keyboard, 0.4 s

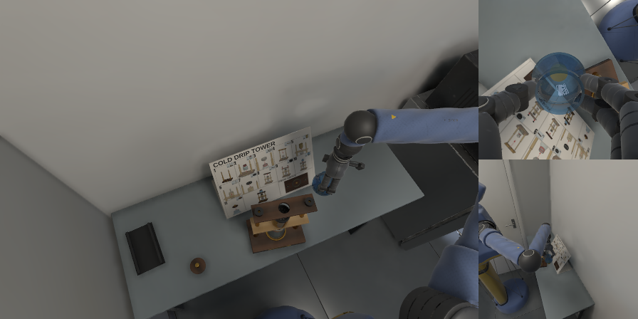R 320 1053 464, 0 100 0, -32 0 -95, 53, tips 0 -38 176, 15 38 178, -15 38 178. Base. Camera 1342, -1 89 46, 100 1 0

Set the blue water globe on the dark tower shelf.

> a48 r78 w4 x15
